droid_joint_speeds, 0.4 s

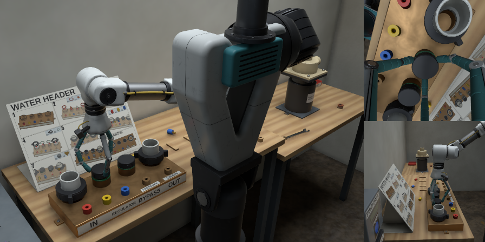R joints 51 15 -76 108 53 -102 89, 454 71 100, 1 1 -100, 100 -8 1, 52, tips 0 -31 199, 29 17 199, -27 17 200. Torso joints 496. Base. Camera -442 513 787, 67 -58 -47, -65 -76 1

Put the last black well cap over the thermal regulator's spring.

[0.07, 0.00, -0.08, -0.02, 0.05, 0.04, 1.60, 0.79, 0.000, 0.000, 0.000, 0.000, 0.000, 0.000, 0.000, 0.000, 0.000, 0.001, 0.000, 0.000, 0.000]
